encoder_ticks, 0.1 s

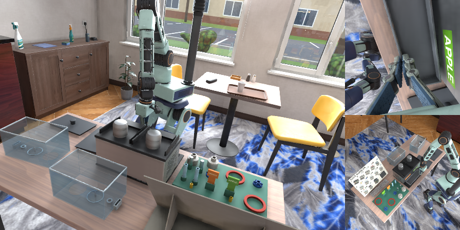R joints -17 36 14 132 -33 15 -47, 328 174 63, 0 0 -100, 95 30 0, 3. Torso joints 347. Base. Camera 1070 894 691, -72 -53 -44, -63 77 11
1851,2459,2209,3550,1677,2222,1516,3,347,0,0,2048

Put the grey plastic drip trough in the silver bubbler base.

1820,2474,2178,3552,1663,2192,1535,0,348,0,0,2048
